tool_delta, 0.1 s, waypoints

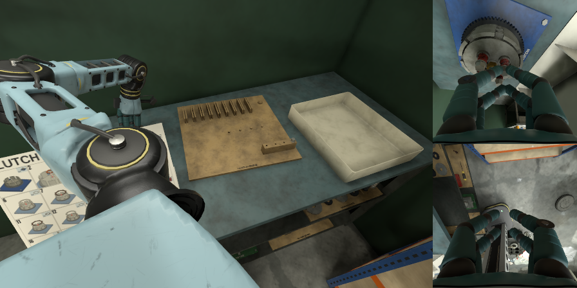R 460 365 -102, 0 100 0, 25 0 -97, 15, tips 19 -16 131, 19 15 131, -19 16 131, -19 -16 131. L -318 514 520, -29 93 -22, 56 -2 -83, 3, tips 19 9 129, 19 -10 130, -19 -4 128, -19 7 128. Base. Head 58 49. Camera 637, 0 75 66, 100 0 0

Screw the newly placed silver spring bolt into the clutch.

R499499499501500500500t500500500i500500500r500500500 L498492500526496564497t500493498i500512495m500508496r500491496 B500500501 E499500
